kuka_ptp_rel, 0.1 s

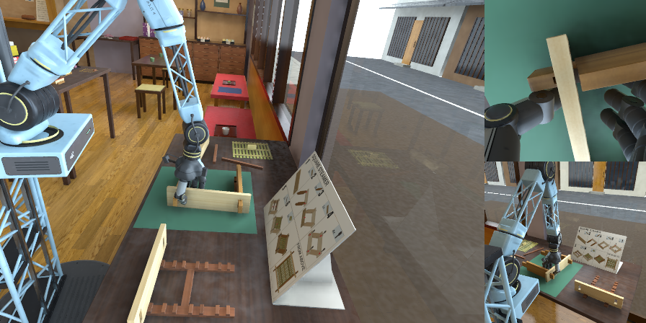R joints 10 37 6 129 -8 21 -58, 516 -30 44, -12 3 -99, 49 87 -4, 47, tips 0 -11 172, 30 68 177, 0 60 178, -30 60 178. Torso joints 544. Camera 479 -937 663, 23 86 -45, 97 -21 9

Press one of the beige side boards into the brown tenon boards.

GRIP(29.0)
SET_thumb({thumb_x 0.0, thumb_y 3.4, thumb_z -1.9})
SET_index({index_x -1.0, index_y 0.6, index_z 0.0})
